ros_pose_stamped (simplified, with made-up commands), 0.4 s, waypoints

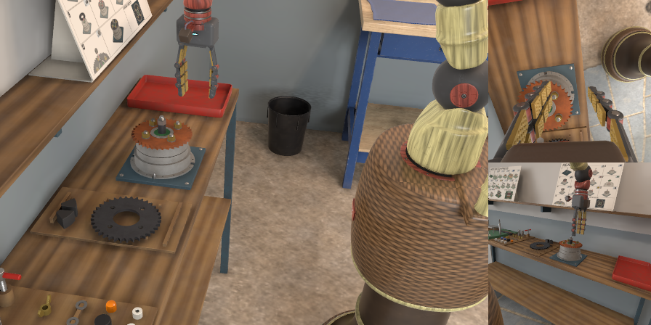R 613 -80 200, -1 -1 -100, -99 11 1, 63. Base. Camera 373 1166 800, 7 -84 -54, -99 -12 6
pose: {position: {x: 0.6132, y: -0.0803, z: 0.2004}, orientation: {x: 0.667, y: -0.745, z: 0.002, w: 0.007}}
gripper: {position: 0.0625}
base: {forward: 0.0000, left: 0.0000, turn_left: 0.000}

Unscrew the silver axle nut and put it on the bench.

pose: {position: {x: 0.6892, y: -0.0117, z: 0.1755}, orientation: {x: 0.638, y: -0.770, z: 0.004, w: 0.001}}
gripper: {position: 0.0317}
base: {forward: 0.0001, left: 0.0000, turn_left: 0.000}
